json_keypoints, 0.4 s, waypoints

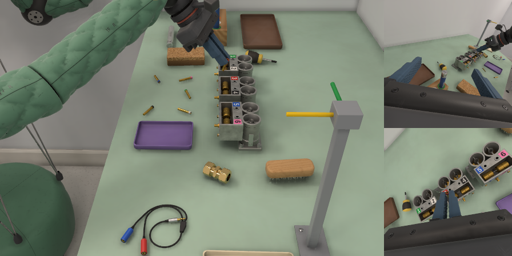R 814 -297 133, 59 -15 -79, -48 -85 -20, 6. L 821 101 219, 51 -83 -21, -85 -52 -3, 110. Camera 646 -1130 597, 9 78 -62, 99 -12 -2
{"right": {"points": [743.9, -279.6, 228.3, 820.7, -286.3, 135.4, 808.2, -308.5, 130.3]}, "left": {"points": [759.6, 201.1, 244.8, 765.5, 67.5, 217.6, 876.6, 135.0, 220.9]}}

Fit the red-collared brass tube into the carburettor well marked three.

{"right": {"points": [764.6, -276.9, 215.2, 839.7, -290.8, 122.1, 832.9, -309.6, 121.6]}, "left": {"points": [759.6, 201.2, 244.6, 765.5, 67.6, 217.6, 876.6, 135.0, 220.9]}}
